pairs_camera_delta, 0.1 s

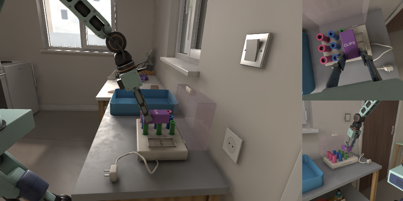R -18 50 647, 35 86 37, 14 34 -93, 49. Base. Camera 415, 5 -94 -32

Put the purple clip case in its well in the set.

position x=+21 y=+36 z=-21 rotation rx=-0.3 ry=+1.4 rz=+0.4 grip=-5 | base forward=+0 left=+0 turn_left=+0.0
